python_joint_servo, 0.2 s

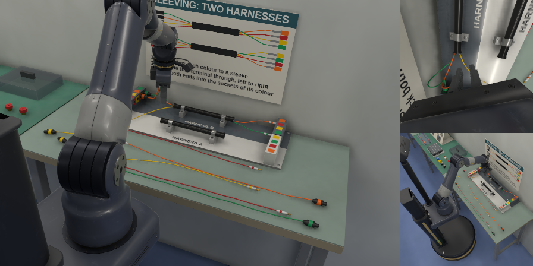R joints -15 49 67 3 59 -104, 599 158 74, 7 6 -100, -88 -47 -9, 18. Torso joints 456. Base. Camera -381 -430 691, 76 34 -55, 44 -89 6
arm.servo_j([-0.270, 0.854, 1.174, 0.045, 1.033, -1.810])
arm.gripper.move(0.018)
torso.move(0.456)
base.move(0.000, 0.000, 0.000)

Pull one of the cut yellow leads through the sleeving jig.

arm.servo_j([-0.355, 0.817, 1.193, 0.018, 1.105, -1.852])
